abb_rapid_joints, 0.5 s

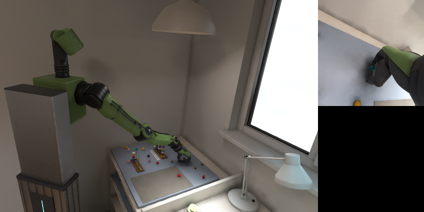R joints 26 35 32 -40 57, 475 -610 775, 1 -2 -100, 38 -93 2, 5, tips 17 31 107, 18 59 109, 7 43 74, -10 40 66. Torso joints 795. Base. Camera -734 -671 1624, 92 21 -33, 25 -97 7
MoveAbsJ [25.7,35.4,32.1,-39.6,57.4], vmax, fine, tool0;
g_MoveTo 4.8;
Set_thumb [17.5,31.1,106.7];
Set_index [18.1,58.5,108.7];
Set_middle [6.6,43.3,74.3];
Set_ring [-9.8,40.5,65.5];
Set_torso [795.1];
Set_base [0.0,0.0,0.0];

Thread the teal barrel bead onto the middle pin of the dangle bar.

MoveAbsJ [23.4,36.1,38.3,-44.9,59.8], vmax, fine, tool0;
g_MoveTo 0.0;
Set_thumb [18.4,35.2,105.1];
Set_index [19.3,54.0,106.7];
Set_middle [6.7,43.4,69.9];
Set_ring [-9.8,40.5,61.7];
